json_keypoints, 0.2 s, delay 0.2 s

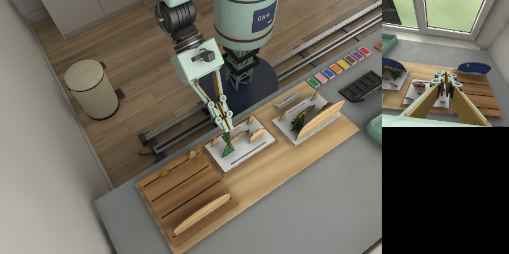R 541 -509 221, 73 -3 -68, -3 -100 1, 2. Camera 895 -783 965, -47 21 -86, 54 84 -8
{"arm": {"points": [453.4, -505.6, 303.3, 541.3, -498.3, 221.3, 540.7, -520.3, 221.5]}}

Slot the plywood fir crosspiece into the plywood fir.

{"arm": {"points": [452.4, -502.5, 289.3, 540.3, -492.6, 207.7, 540.2, -512.6, 207.6]}}
